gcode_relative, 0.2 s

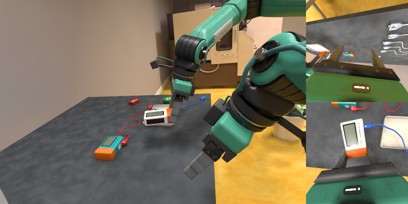R 703 -183 107, 33 4 -94, 13 -99 0, 60. L 629 66 132, 51 -27 -82, 46 89 0, 84. Camera 649 375 367, 18 -92 -35, -98 -15 -12

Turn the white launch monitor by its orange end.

T1 G91 G1 X12.5 Y-18.1 Z-22.8 A-0.2 B-0.4 C18.3 S49.7
T2 G91 G1 X0.5 Y-0.7 Z-0.3
